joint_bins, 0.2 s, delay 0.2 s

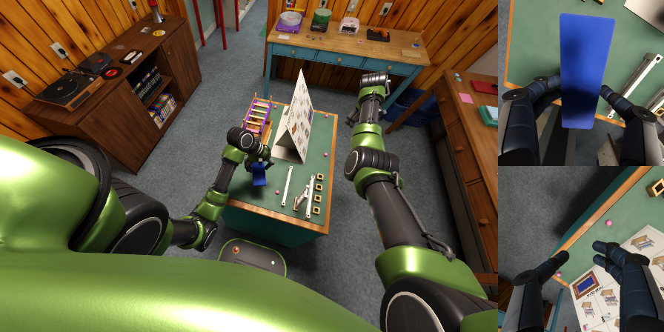R joints 1 57 44 -26 -70 -139, 812 -285 214, -1 -2 -100, -77 64 0, 34, tips 0 -26 146, 12 25 147, -12 25 147. L joints -10 3 119 34 -96 131, 475 91 139, 2 0 -100, 34 -94 1, 53, tips 0 35 145, 12 -35 146, -12 -35 146. Torso joints 627. Base. Camera 98 19 835, 47 15 -87, 30 -96 0

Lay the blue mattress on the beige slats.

128 128 128 128 128 128 70 128 128 128 128 128 128 128 128 128 133 153 115 132 117 128 78 128 128 128 128 128 128 128 128 128 128 128 128 128
